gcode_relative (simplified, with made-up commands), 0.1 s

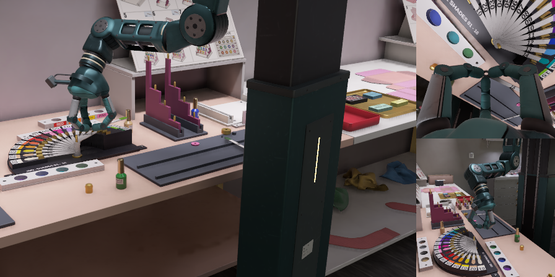R 376 141 90, 0 0 -100, 9 -100 0, 10, tips 0 -13 136, 13 7 136, -11 7 137. Base. Camera -698 1040 564, 58 -74 -33, -78 -63 4

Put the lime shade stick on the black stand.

G91 G1 X0.0 Y0.0 Z0.0 A0.0 B0.0 C0.0 S0.0
M100 (base) 13.6 0.0 0.0
